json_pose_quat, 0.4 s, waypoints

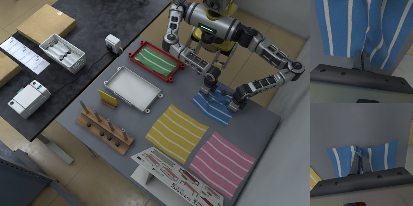R 381 169 14, 0 0 -100, -99 10 0, 8. L 394 340 13, 0 0 -100, -100 9 0, 4. Base. Camera 1106 288 1236, -38 -25 -89, -54 84 -1
{"right": {"position": [0.381, 0.169, 0.014], "rotation": [0.000, -0.670, 0.742, 0.002], "gripper": 0.008}, "left": {"position": [0.394, 0.340, 0.013], "rotation": [0.001, -0.673, 0.740, 0.000], "gripper": 0.004}, "base": [0.000, 0.000, 0.000]}

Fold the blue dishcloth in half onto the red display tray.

{"right": {"position": [0.383, 0.167, 0.018], "rotation": [0.001, -0.670, 0.742, -0.004], "gripper": 0.007}, "left": {"position": [0.394, 0.340, 0.018], "rotation": [-0.001, -0.669, 0.743, 0.001], "gripper": 0.000}}
